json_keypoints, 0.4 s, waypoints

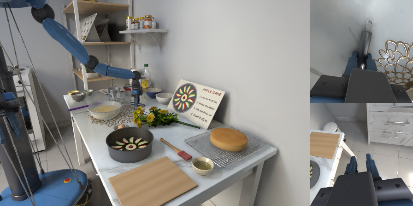R 481 -410 252, 65 -31 -70, -43 -90 0, 25. L 509 522 16, 0 0 -100, -2 -100 0, 23. Base. Camera 970 -737 502, -23 91 -34, 97 24 0
{"right": {"points": [403.3, -372.5, 335.4, 490.9, -389.2, 251.9, 471.2, -430.2, 251.9]}, "left": {"points": [509.1, 522.5, 136.5, 508.8, 500.8, 16.5, 509.7, 543.9, 16.4]}, "base": [0.0, 0.0, 0.000]}

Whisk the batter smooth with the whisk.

{"right": {"points": [403.5, -372.2, 335.4, 491.0, -388.9, 251.9, 471.4, -429.9, 251.9]}, "left": {"points": [509.7, 523.0, 142.6, 509.5, 512.3, 22.6, 509.9, 533.2, 22.6]}}
